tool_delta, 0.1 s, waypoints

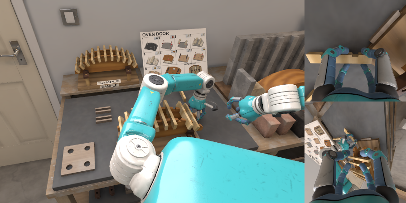R 316 501 542, -23 78 58, -81 18 -56, 36, tips 0 -25 123, 25 0 123, 0 25 123, -25 0 123. L 225 713 726, -11 99 -13, 13 -11 -98, 44, tips 0 28 123, 29 0 123, 0 -30 123, -29 0 123. Base. Camera 1551, 2 64 77, 100 -3 0

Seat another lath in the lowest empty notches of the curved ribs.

R499500500500500500499t500500500i501500499m500500500r500500500 L500500499499501500494t500497500i496500500m500503500r502500500
